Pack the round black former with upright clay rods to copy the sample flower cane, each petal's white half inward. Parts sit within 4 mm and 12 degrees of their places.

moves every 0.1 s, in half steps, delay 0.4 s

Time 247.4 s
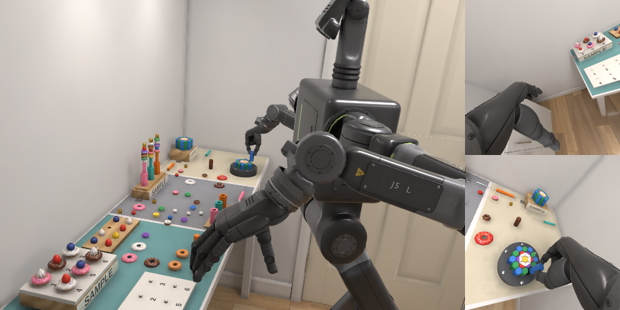C520 R532650689500600497427502568004t515533624i516559626m507545563r490542556l478542551e599608615 L508595390500600500600500508096t515512623i521394624m504394625r487393622l472396602e606562375

R498516499
R498512499
hold
hold
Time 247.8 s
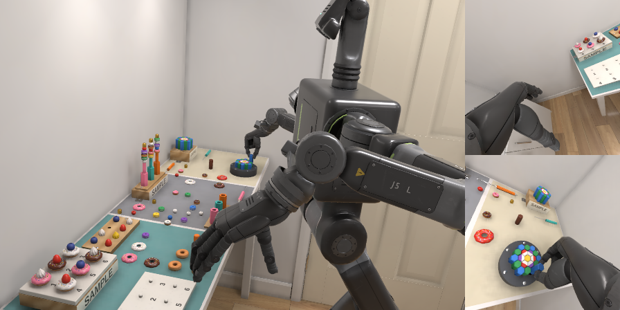C520 R532654689500600497427502568004t515532624i516559626m507545563r490542556l478542551e598609615 L508595390500600500600500508096t515512623i521394624m504394625r487393622l472396602e606562375

hold
hold
hold
R497498498
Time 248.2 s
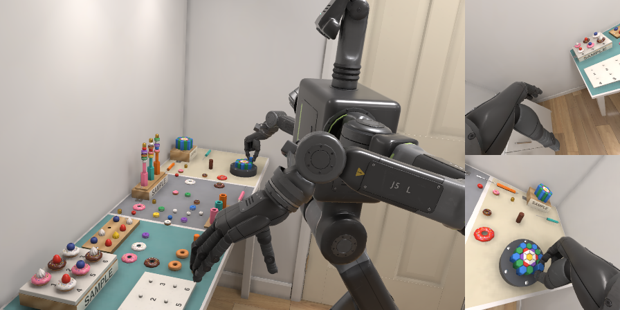C520 R532657689500600497427502568004t515532625i516559626m507545563r490542556l478542551e597610614 L508595390500600500600500508096t515512623i521394624m504394625r487393622l472396602e606562375

hold
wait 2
Rt500504499i501496499
Rt499500500i500499500
Rt500499500i500501500
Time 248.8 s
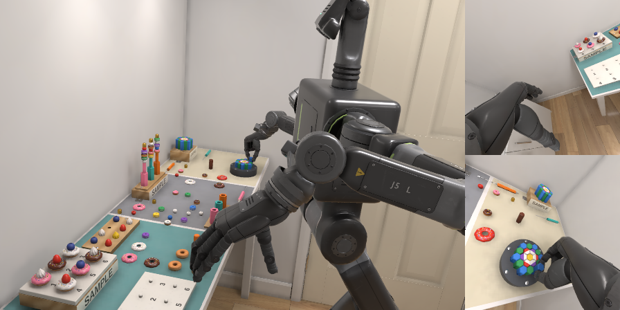C520 R531657689500600497427502568004t515532624i516559626m507545563r490542556l478542551e597610614 L508595390500600500600500508096t515512623i521394624m504394625r487393622l472396602e606562375

Rt500498500i499502500
Rt501498500i500502500
Rt501497500i500503500
Rt500497500i499504500
Rt500499500i499504500m500500502r500499501l500499501
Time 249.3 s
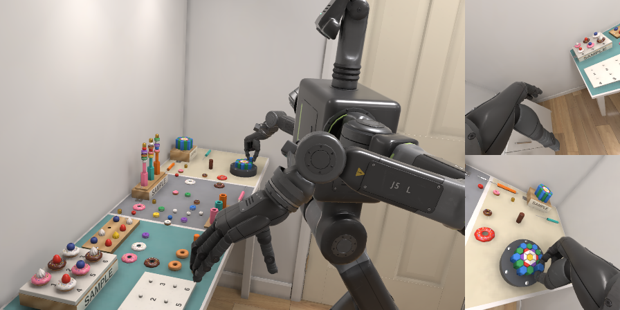C520 R531657689500600497427502568007t515531625i516560626m507545563r490542556l478542551e597610614 L508595390500600500600500508096t515512623i521394624m504394625r487393622l472396602e606562375

hold
Rr500500501
R498492499
R498482499
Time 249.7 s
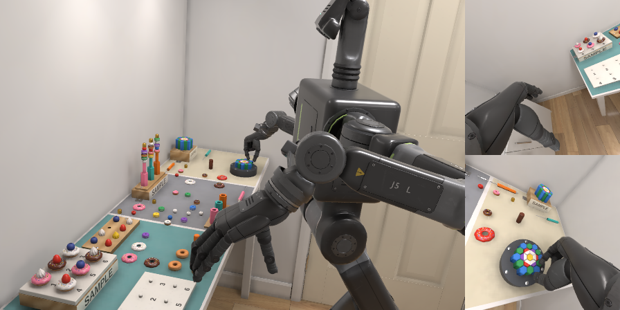C520 R531657689500600497427502568011t515528625i515563626m507545563r490542556l478542551e597610614 L508595390500600500600500508096t515512623i521394624m504394625r487393622l472396602e606562375

R500464500m500499503r500500503l501499503
R501444498500502500500m500499504r500499504l501499504
R507426497501508498500l500499503
R518418494501518498500m500498504
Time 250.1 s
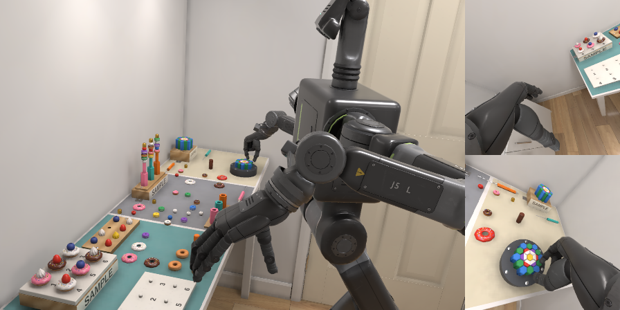C520 R531656689500600497427502568012t515528625i515566626m507545564r490542557l478541552e598610614 L508595390500600500600500508096t515512623i521394624m504394625r487393622l472396602e606562375

R528420493503528499500m500498504r500500502l500500502
R536432492504536500500
R535452493503534499500m500500502r500500502e525492487
R524472496500524500500r500500502l501500502e517494492
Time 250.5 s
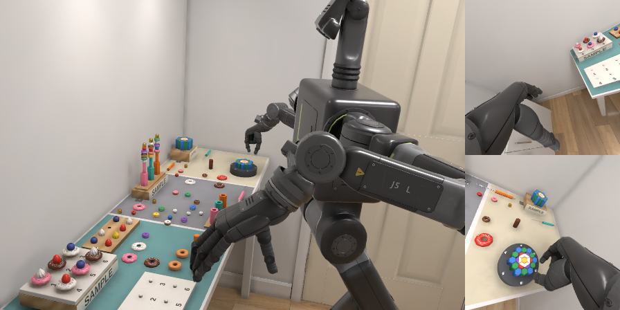C520 R532646689501600498428502570012t515528625i515566626m507544568r490541561l479540556e600607616 L508595390500600500600500508096t515512623i521394624m504394625r487393622l472396602e606562375

R513488498500514500500m499501501r500500502e510498495
R504496498500506500500m499501501r500500502
R498498499m500501501l500500501
Rm500501501
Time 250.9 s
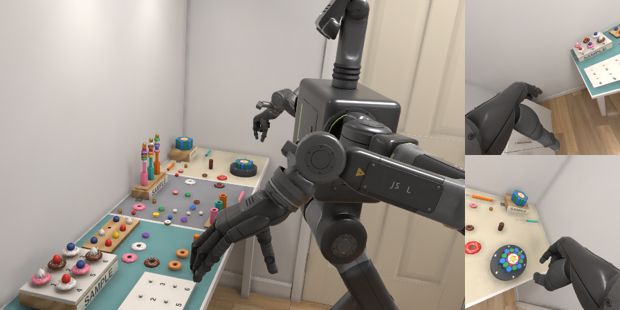C520 R539632687500600500446500584011t515528625i515566626m507542572r490541563l478539557e605605614 L508595390500600500600500508096t515512623i521394624m504394625r487393622l472396602e606562375

Rm500501501
Rm500501501
hold
hold
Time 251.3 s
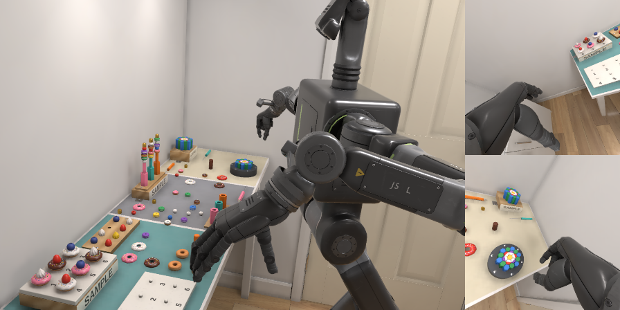C520 R541630687500600500452500588011t515528625i515566626m506542573r490541565l479539559e606604613 L508595390500600500600500508096t515512623i521394624m504394625r487393622l472396602e606563375

hold
hold
hold
hold
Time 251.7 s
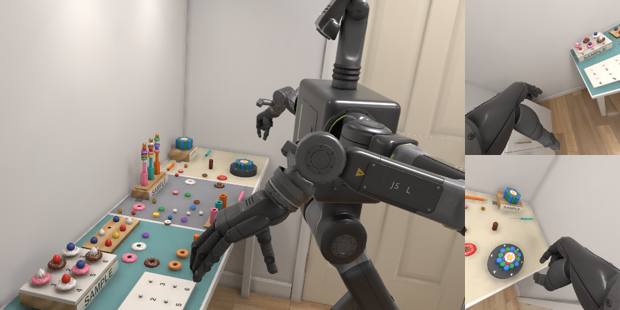C520 R541630687500600500452500588012t515528625i515566626m507543574r490541565l479539560e606604613 L508595390500600500600500508096t515512623i521394624m504394625r487393622l472396602e606563375

hold
hold
hold
hold
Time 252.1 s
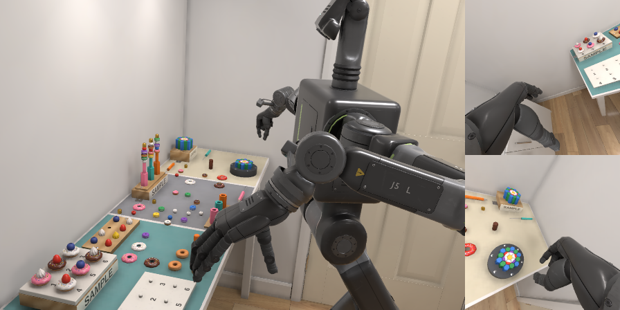C520 R541630687500600500452500587012t515528625i515566626m507543574r490541565l479539560e606604613 L508595390500600500600500508096t515512623i521394624m504394625r487393622l472396602e606563375

done
